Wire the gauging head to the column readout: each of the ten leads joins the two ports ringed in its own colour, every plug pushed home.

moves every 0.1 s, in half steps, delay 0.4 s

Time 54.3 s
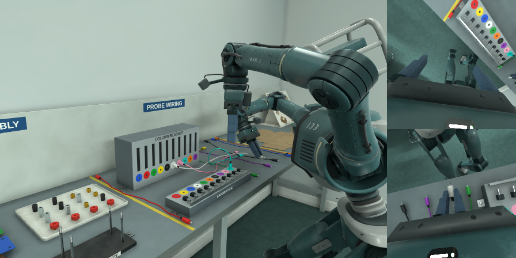C513 R574588531543583464435500424012e609538597 L529547433500600500520500598110e565505368

R365492477525492553500e437448451
R360502474528492557500
R362502471530492556500
R368504457530492558500
R382506439532490558500
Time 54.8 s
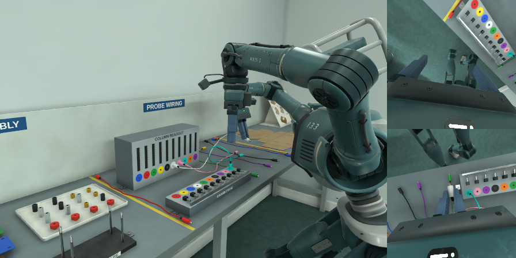C513 R550573527515597480441492420012e597524588 L529547433500600500520500598110e565505368

R409510415531490554500
R432512394530492550500e440450386
R452516383530494548500
R459516381530494544500
R464518381530494542500
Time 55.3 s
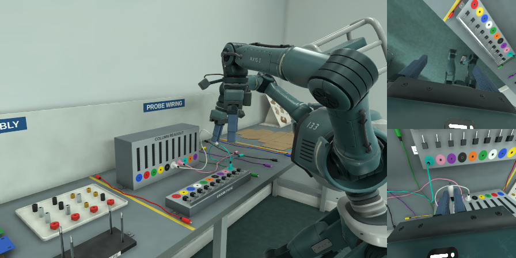C513 R519573513468595506452490413012e580513570 L529547433500600500520500598110e565505368

R466522389528494542500
R474544420525494537500
R485566459520496528500
R494572487512498515500
R499560496506498507500
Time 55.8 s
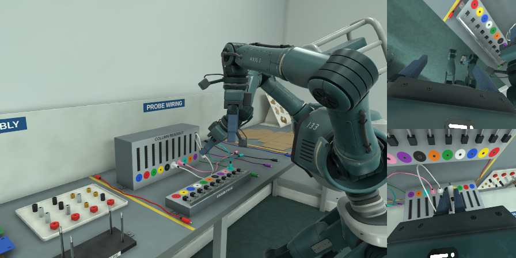C513 R508577483435571527459497409012e567506532 L529547433500600500520500598110e565505368

R500534500
R500514500
hold
hold
hold
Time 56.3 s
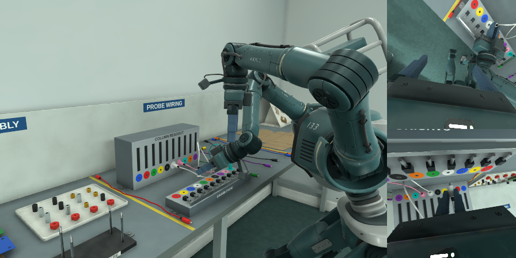C513 R506591477425558532462500408012e562514517 L529547433500600500520500598110e565505368

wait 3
R496516501501500502500e484524509
R492532502e473544514
R494538502499500502500e474546511
R498532499e481536507
R500526500e485532506
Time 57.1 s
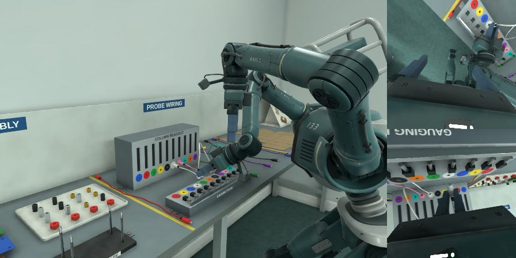C513 R506593477425558532461501408012e561515518 L529546433500600500520500598110e565505368

R502532499e486532504
R502528499e491522505
hold
hold
hold
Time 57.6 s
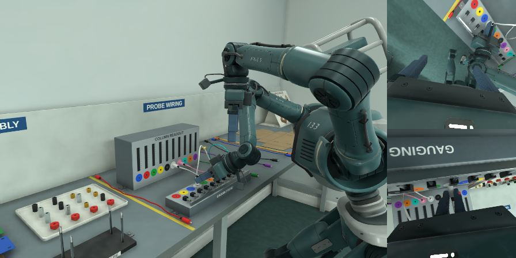C513 R505599477423555532461499408012e556524520 L530547433500600500520500598110e565505368

hold
hold
R500520500
R500524500
R500526500
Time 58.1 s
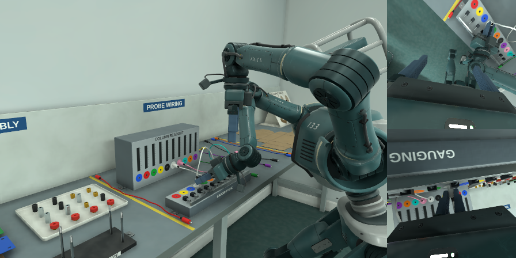C513 R505599477423555532461499408012e555525520 L530547433500600500520500598110e565505368

hold
R500526500
hold
hold
hold
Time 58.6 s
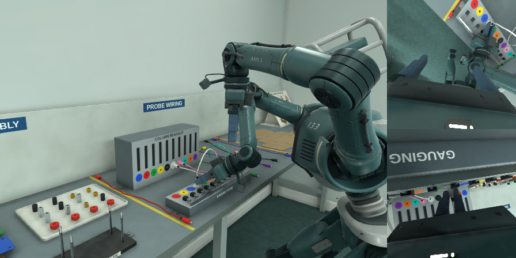C513 R505599477422554532461499408012e555525519 L530546433500600500520500598110e565505368

hold
R500512500
R502502501498498492515
R502500501
R500498500
hold
R502496499
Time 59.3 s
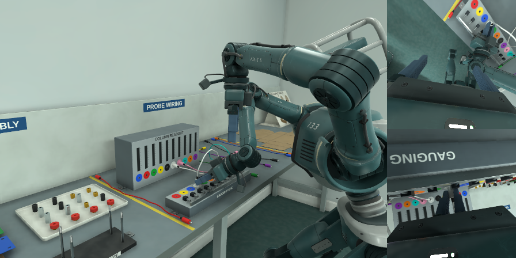C513 R505600477423556532461500408014e555525520 L529547433500600500520500598110e565505368

R517482493
R536462486
R546448477
R548442470
R552436461
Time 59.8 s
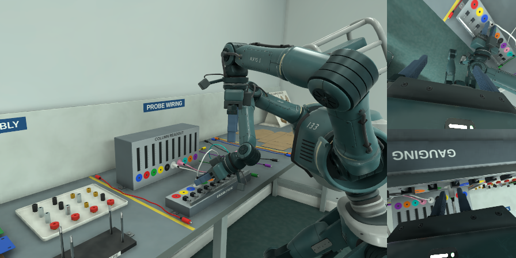C513 R506598477424557531462500408027e556524521 L529547433500600500520500598110e565505368

R554432456
R546442463
R532458473
R515478486
hold
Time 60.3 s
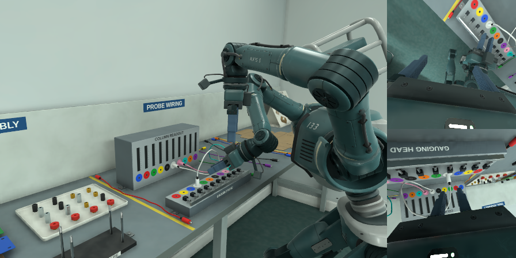C513 R519582469424557531462499408027e561515517 L529547433500600500520500598110e565505368

R500500500
Re505494496
hold
hold
hold
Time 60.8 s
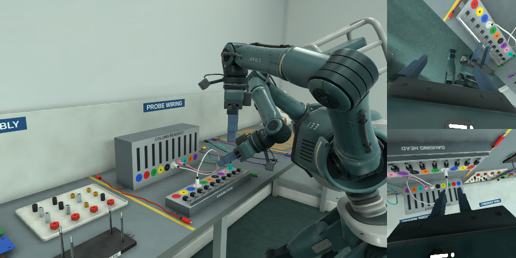C513 R524577465424557531462500408027e563512515 L529547433500600500520500598110e565505368

R500492500e499492498 L500492500e500490500
R500478500e499478498 L500476500e500476500
R500460500e500462500 L500460500e500462500
R500450500e501454502 L500450500e501456502
R500446500e502452501 L500448500e501454502
R500454500e500456500 L500454500e500456500
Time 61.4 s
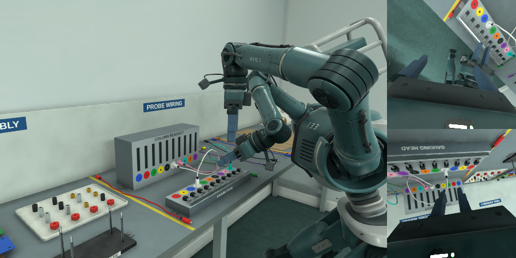C513 R524575465424557531462500408027e563509515 L529545433500600500520500598110e565503368

R500454500e500456500 L500454500e500456500
R500456500e500456500 L500456500e500456500
R500456500e500456500 L500456500e500456500
R500458500e499458498 L500458500e500456500
R498466501e497460497 L500466500e499458498
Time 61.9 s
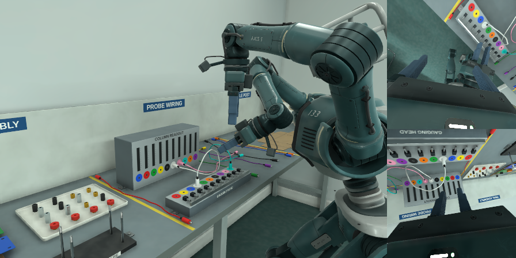C513 R524563465424557531462500408027e564498515 L529533433500600500520500598110e565491368

R500480500e496472495 L500480500e499468496
hold
hold
hold
hold
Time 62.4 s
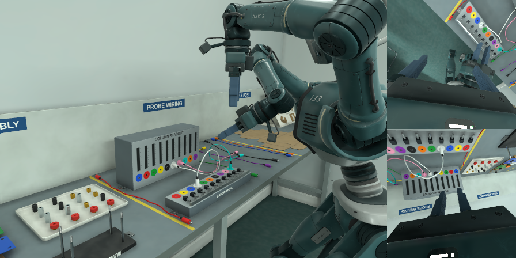C513 R523552465424557531462500408027e563487515 L529522433500600500520500598110e565480368

hold
R509506533506498490494
R520514567510494477500
R531520597513492465500
R535524613514490461500
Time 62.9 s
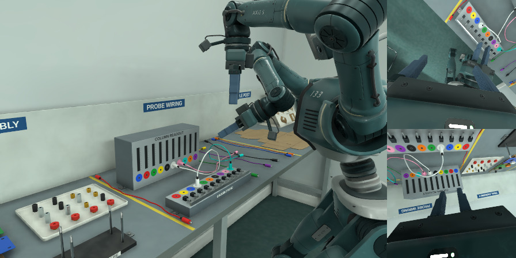C513 R524552465424557531462500408027e563487515 L529522433500600500520500598110e565480368

R539526622516488458500
R540526624515486457500e530506625
R539524622513486455500e541510621
R539524622513484457500
R541524621511484458500
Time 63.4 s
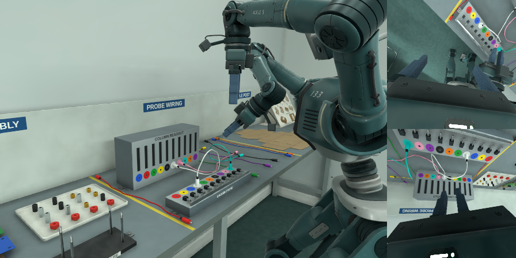C513 R531557489441573533472520406021e564487540 L529522433500600500520500598110e565480368

R541522621511484456500
R541522621509482456500
R539522620507482457500e577538591
R539522620504482455500e579538578
R539520622504482455500e580540567
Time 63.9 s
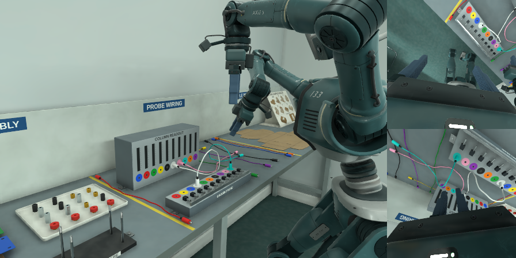C513 R542564522468588536497537407021e578493571 L529522433500600500520500598110e565480368

R539520620503480458500e578544558
R539518620501480458500e573544547
R537518622501480456500e564540537
R537522622501480456500e553538527
R535540613498480455500e534534518
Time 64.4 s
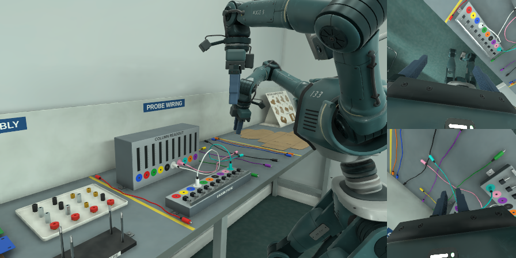C513 R552570553498593536528535411021e599504591 L529522433500600500520500598110e565480368

R533562597496480454500
R522586565495482458500
R513604534494486464500e453540496
R505594511497490474500e448534491
R502570501498492484500
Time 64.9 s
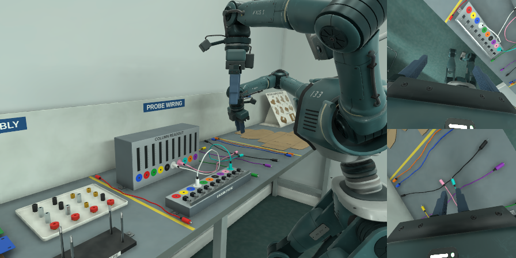C513 R562580583529589536553516417021e610514598 L529522433500600500520500598110e565480368

R499536498498496492500
R500512500499498498500
R498502501
hold
hold
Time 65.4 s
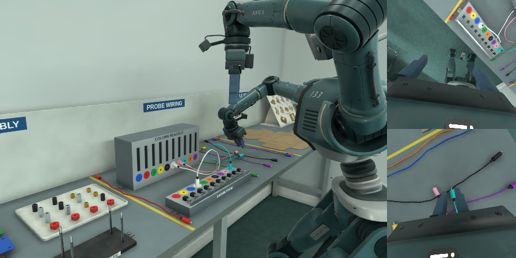C513 R564600587545582536562500422021e600521596 L529522433500600500520500598110e565480368

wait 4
R500514500e501512502
R498530501e499524502
R499538502
R498538501
R498536501
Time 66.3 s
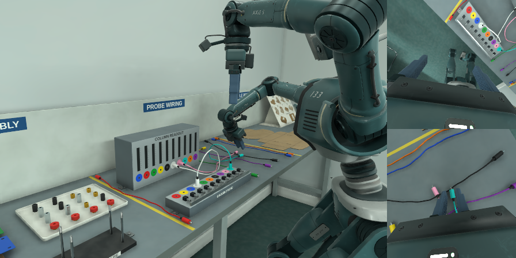C513 R564601587545582536562500422021e600522596 L529522433500600500520500598110e565480368

R498532501
R500520500498500501500e496514499
Re502510501
hold
R500498500500500500479
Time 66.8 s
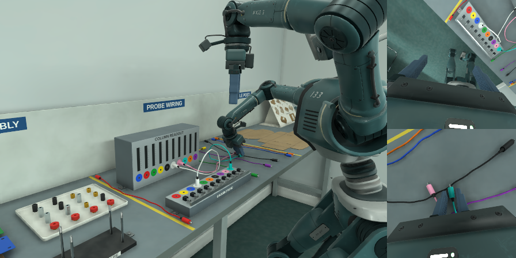C513 R564610587545582536562500422021e597527595 L529522433500600500520500598110e565480368

hold
hold
hold
hold
hold
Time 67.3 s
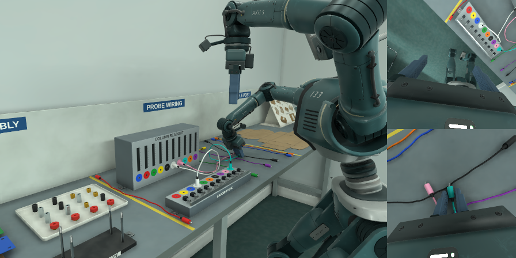C513 R564611587545582535562500422014e597528596 L529522433500600500520500598110e565480368

R494468491498496501500
R484436486496490501500
R461410494489472505500
R442400507481452507500
R428394517478436510500
R422394517480428512500
